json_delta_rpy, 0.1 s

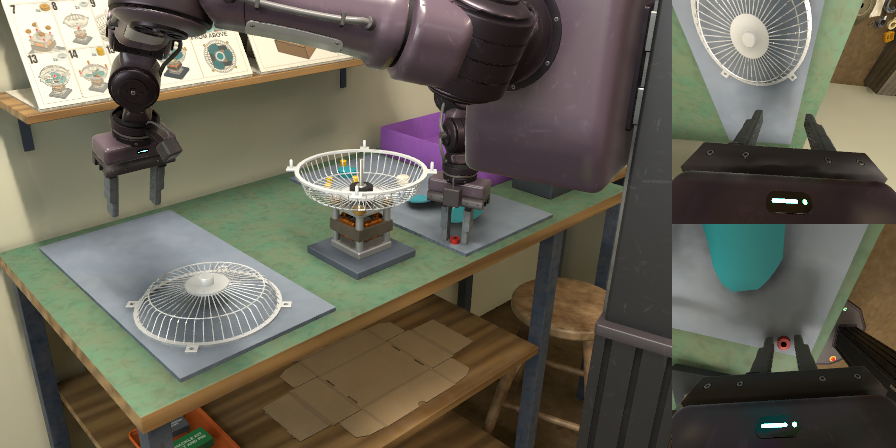R 298 -251 23, 0 1 -100, -99 -10 0, 29. L 609 258 197, 29 -7 -96, 23 97 0, 60. Base. Camera -218 866 589, 54 -74 -41, -81 -58 -1

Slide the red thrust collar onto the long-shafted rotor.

{"right": {"grip": 0.00}}
